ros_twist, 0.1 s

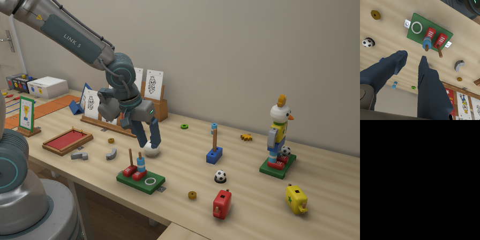R 400 60 891, 21 14 -97, -70 71 -5, 30. Camera 258 -709 1329, 29 86 -43, 94 -33 -3

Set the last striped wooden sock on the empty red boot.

twist: {linear: {x: 0.209, y: 0.097, z: 0.014}, angular: {x: -0.10, y: -0.12, z: -0.34}}
gripper: {position: 0.046}
